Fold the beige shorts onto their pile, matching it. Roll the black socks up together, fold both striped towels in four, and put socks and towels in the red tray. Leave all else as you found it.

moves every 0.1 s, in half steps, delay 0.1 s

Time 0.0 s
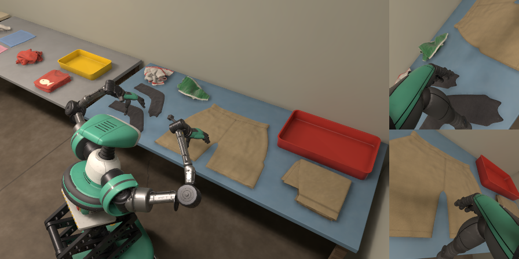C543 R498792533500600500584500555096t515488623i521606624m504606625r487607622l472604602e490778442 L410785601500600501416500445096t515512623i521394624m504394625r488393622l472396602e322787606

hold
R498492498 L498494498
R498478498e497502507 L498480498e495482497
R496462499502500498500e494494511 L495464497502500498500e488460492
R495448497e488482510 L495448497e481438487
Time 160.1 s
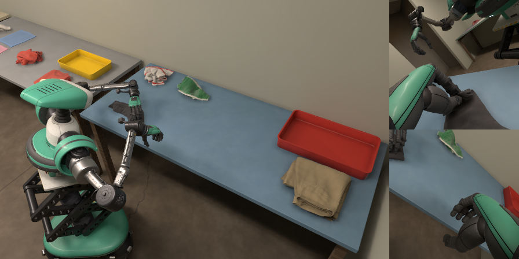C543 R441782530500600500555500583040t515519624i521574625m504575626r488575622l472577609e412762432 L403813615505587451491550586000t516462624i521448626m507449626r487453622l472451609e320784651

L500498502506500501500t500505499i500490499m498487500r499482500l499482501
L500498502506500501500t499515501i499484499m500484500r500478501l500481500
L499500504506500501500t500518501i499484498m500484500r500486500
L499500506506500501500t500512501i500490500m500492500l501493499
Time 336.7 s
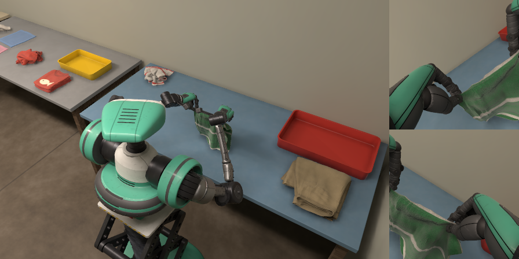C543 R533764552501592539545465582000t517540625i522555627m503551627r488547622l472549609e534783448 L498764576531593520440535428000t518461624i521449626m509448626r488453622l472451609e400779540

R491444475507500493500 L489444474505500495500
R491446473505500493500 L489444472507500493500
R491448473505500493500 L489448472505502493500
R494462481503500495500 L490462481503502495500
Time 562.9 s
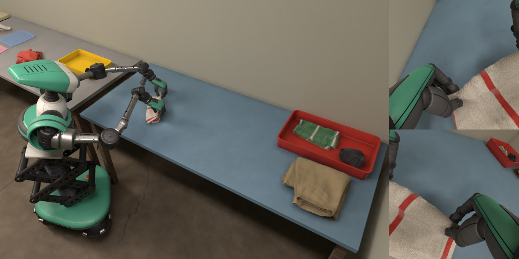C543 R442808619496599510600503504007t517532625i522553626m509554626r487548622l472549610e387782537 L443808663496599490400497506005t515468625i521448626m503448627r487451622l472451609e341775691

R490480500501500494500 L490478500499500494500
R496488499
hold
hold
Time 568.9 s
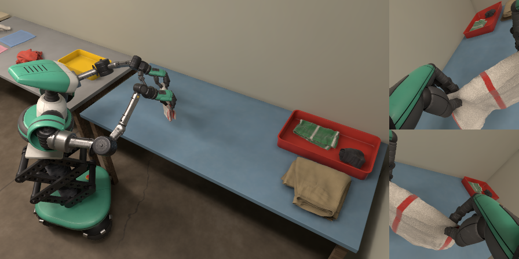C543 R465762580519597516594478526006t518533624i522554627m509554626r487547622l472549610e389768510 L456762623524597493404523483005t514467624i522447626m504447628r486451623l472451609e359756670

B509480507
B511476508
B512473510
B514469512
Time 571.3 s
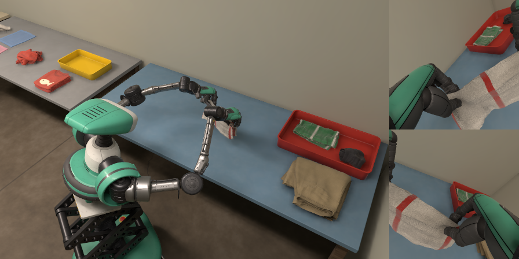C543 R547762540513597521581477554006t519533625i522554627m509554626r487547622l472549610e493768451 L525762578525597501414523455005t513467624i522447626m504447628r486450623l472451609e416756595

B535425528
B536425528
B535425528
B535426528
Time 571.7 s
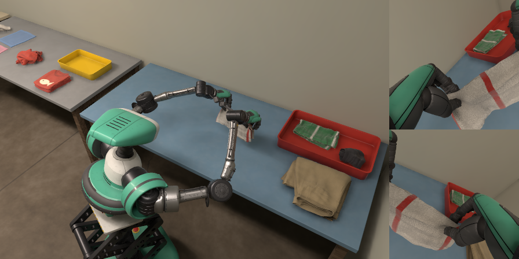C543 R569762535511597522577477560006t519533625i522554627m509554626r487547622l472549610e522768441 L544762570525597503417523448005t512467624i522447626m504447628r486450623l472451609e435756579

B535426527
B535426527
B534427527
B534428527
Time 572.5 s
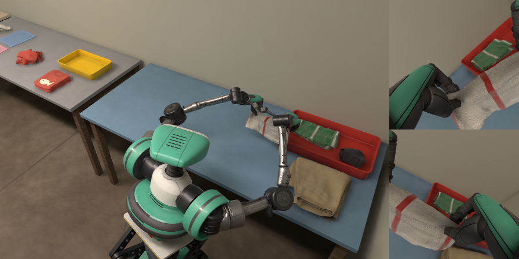C543 R613762528508597524567477571006t519533625i522554627m506554626r487547622l472549610e581768429 L583762560524597507426523437005t512467624i522447626m504447628r486450623l472451609e473756552

B530436524
Ri496469484 B529438523
Rm500485492 B528440522
B527442521
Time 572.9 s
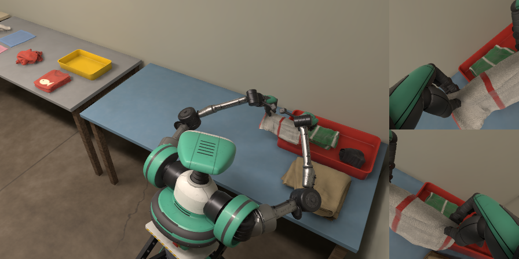C543 R633762528506597524562477575006t519533625i522554627m505554626r487547622l472549610e607768427 L601762557523597508430523432005t512467624i522447626m504447628r486452622l472451609e492756542

B526445521
B524448520
B522451518
B521453517
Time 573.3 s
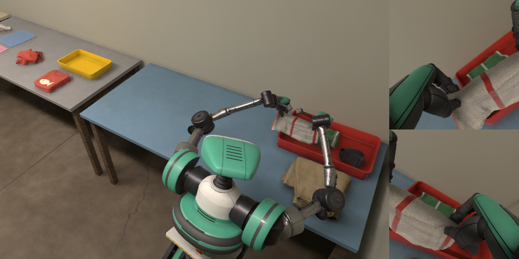C543 R649763528505597524558477578006t519533625i522554627m506554626r487547622l472549610e630768426 L616762556523597510434523428005t511467624i522447626m504447628r486452622l472451609e508756534

B520456516
B519459515
B517463514
B515466513
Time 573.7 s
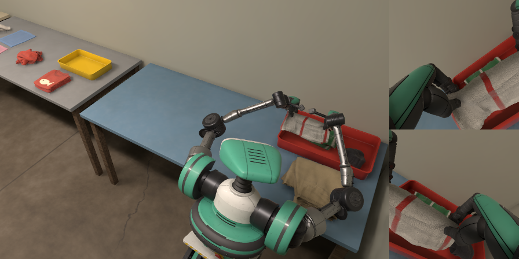C543 R662762529504597525554477581006t519533625i522554627m506554626r487547622l472549610e648768426 L628762555522597511438523425005t511467624i522447626m504447628r486452622l472451609e521756529

B514470511
B512474509
B510477508
B508481507
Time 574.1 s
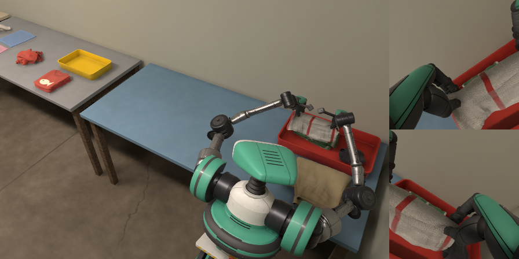C543 R671762530503597525552477582006t520533625i522554627m506554626r487547622l472549610e661768427 L636762555522597511440523423005t511467624i522448626m504447628r486452622l472451609e531756526

B507484506
B506489504
B504492503
hold
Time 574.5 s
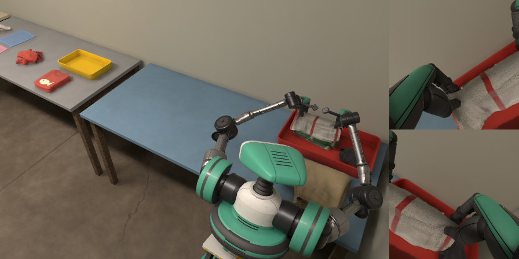C543 R675762531502597525551477583006t520533625i522554627m506554626r487547622l472549610e668768427 L640762555522597512441523422005t511467624i522448626m504447628r486452622l472451609e536756524

hold
hold
hold
hold
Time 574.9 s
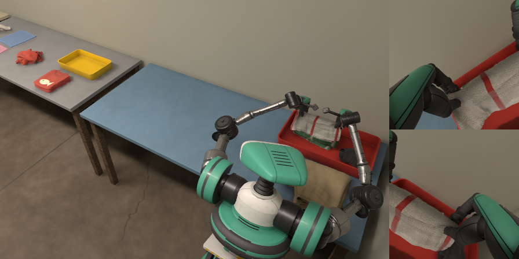C543 R675762531503597525550477583006t520533625i522554627m506554626r487547622l472549610e668768427 L639762555522597512441523422005t511467624i522448626m504447628r486452622l472451609e537756524

hold
hold
R494524503498500500500 L494524503498500500500
R491550506496500503500 L489550506496500503500
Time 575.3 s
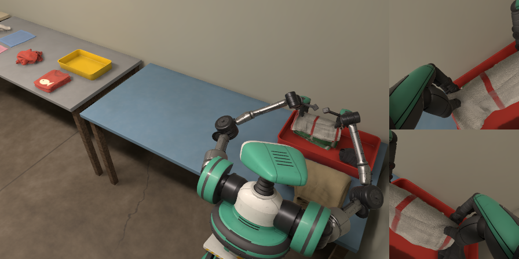C543 R676762531503597525551477583006t520533625i522554627m506554626r487547622l472549610e668768427 L640762555522597512441523422005t511467624i522448626m504447628r486452622l472451609e537756524

R489566508 L487568509
R491558506496498501500 L489560508496500503500
R493550503496498501500 L493552503494500503500
R494544501494500503500 L494544501494500503500t510454475
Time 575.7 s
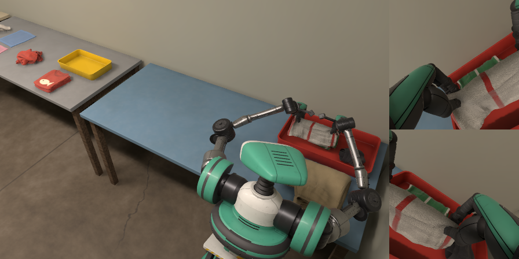C543 R674775532501598522550481584006t520533625i522554627m506554626r487547622l472549610e668773427 L638775557520598509441519422005t511467624i522448626m504447628r486452622l472451609e534762525

R495540497494500503500 L495540497495500505500
R495536493493500503500 L495536493495500505500
R494530489493500505500 L491530487493500505500
R491528485493500505500 L489528486493500505500e492504501
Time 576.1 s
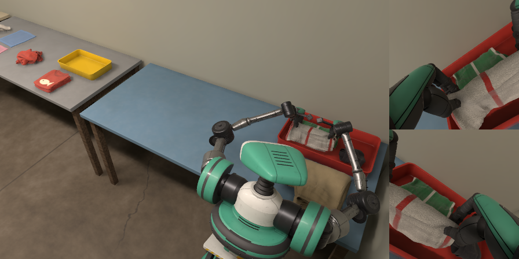C543 R673783532499598518551485585006t520533625i522554627m506553626r487547622l472549610e668777426 L637783556517598505440515421005t511467624i522448626m504447628r486452622l472451609e533766525

R491524485493500503500 L491526487493498505500
R492524489493500503500 L494524489495498505500
R495524493494500503500 L495522493494500503500
R497522494494500503500 L495522497494500503500
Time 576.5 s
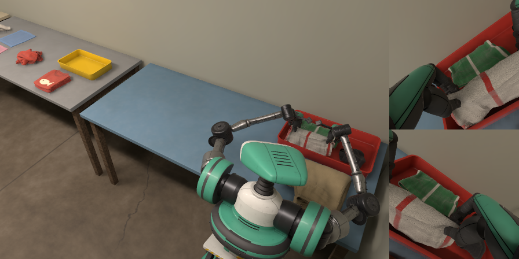C543 R671788529496599513552491585006t520533625i522554627m506553626r487547622l472549610e668779425 L635788554514599501440509420005t511467624i522448626m504447628r486452622l472451609e532767525

R500520500496500503500 L498522500496500503500
R503520506496500503500 L503522504496500503500
R508522511496498503500 L508520511496500503500
R511522514496498503500 L511520516496500503500
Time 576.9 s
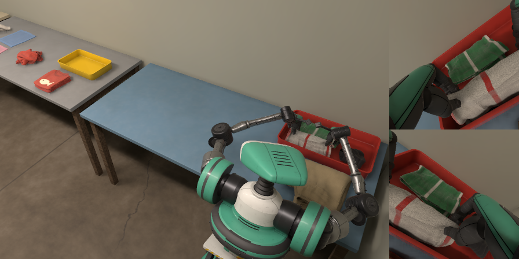C543 R671793530494599511552494585006t520533625i522554627m506553626r487547622l472549610e668780425 L635793554512599498440506420005t511468624i522448626m504448628r486452622l472451609e532769525

R512522518 L511522516
R512522518498500500500 L511524516498500502500
R511522516 L511522516
R511522516 L511522516500500500500
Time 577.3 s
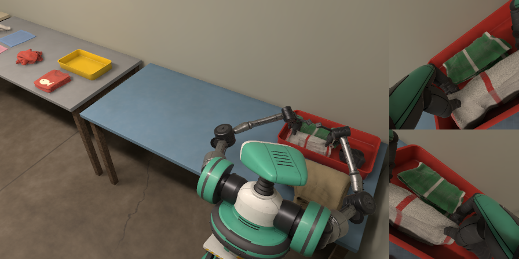C543 R674797533493599509551496586006t520533625i522554627m506553626r487547622l472549610e666781428 L637797557510599496440503420005t511468624i522448626m504448628r486452622l472451609e535770524

R511524516e497500507 L510522519
R511522516502500500500e497500507 L512522518502500498500
R511522516 L512522518
R511520516 L511520516
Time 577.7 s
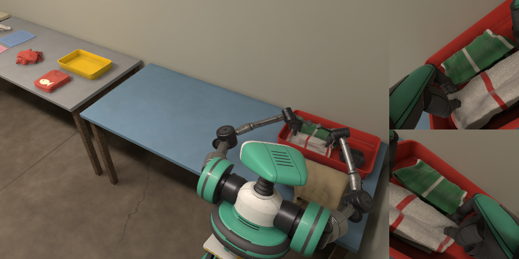C543 R676802536493599509551496586006t520533625i522554627m506553626r487547622l472549610e665781429 L640802561511599497439504420005t511468624i522448626m504448628r486452622l472451609e538772523

R509520517504500497500 L509522515504500499500
R511520514 L509520515506500497500
R509520515504500497500 L509520515
R509520515506500497500 L511518514504500497500
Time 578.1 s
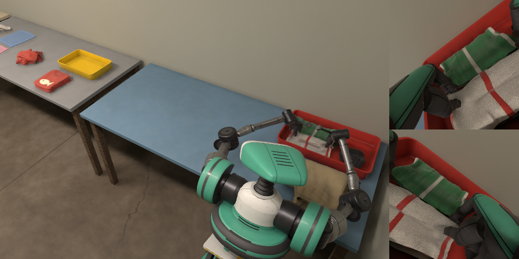C543 R678806540494599511551494586006t520533625i522554627m506553626r487547622l472549610e663782431 L642806564512599499440507421005t511468624i522448626m504448628r486452622l472451609e540773522

R509520513506500497500 L510518512506500497500
R510518512506500497500 L509518513505500495500
R509518513506500497500 L509518513e502502498
R508518511 L506518511504500497500
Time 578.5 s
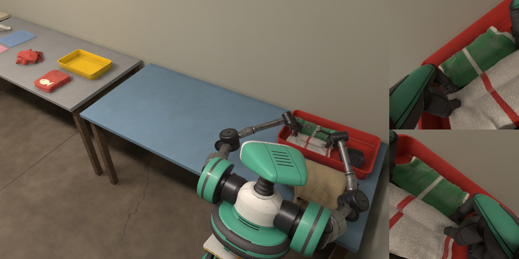C543 R680810543496599514551490585006t520533625i522554627m506553626r487547622l472549610e662784432 L644810567514599502440510421005t511467624i522448626m504447628r486452622l472451609e541775522

L505510507
R502502502502500500500
hold
hold
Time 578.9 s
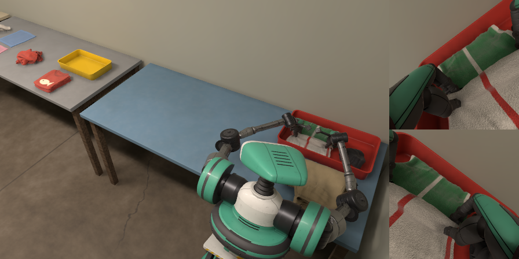C543 R681812544497599516551488585006t520533625i522554627m506553626r487547622l472549610e662785432 L645812569515599503440512421005t511467624i522448626m504447628r486452622l472451609e542775521

hold
hold
Rt502546474
R502498500 L500500500
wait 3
R500500502t501542478i496473487m499489494r500502500l500502500 L500498502t509458479i497525488m501515492r502503497l499497500
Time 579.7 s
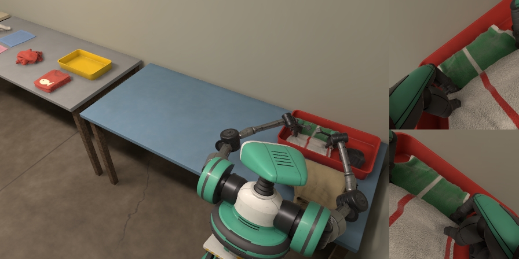C543 R681812544497599516551488585006t520533625i522554627m506553626r487547622l472549610e662785432 L645812569515599503440512421005t511467624i522448626m504447628r486452622l472451609e542775521

R501498504t498522491i499494497m498502497r500508500l498509501 L503498504502498498500t506478492i499504498m500500497r501492500l498490501
R503498504t496496499i499513500m499516500r500523500l499521501 L503498504t504504499i500485501m498486499r500478501l499479501
R503498504t495486500i499518499m500519500r499524500l500522500 L503498504t503513500i499480500m498477500r500481500l501478500
R503498504502500498500t496482500i499520498m500517500r501517500 L503498504t503517500i499480498m499482497r501487499l501486499
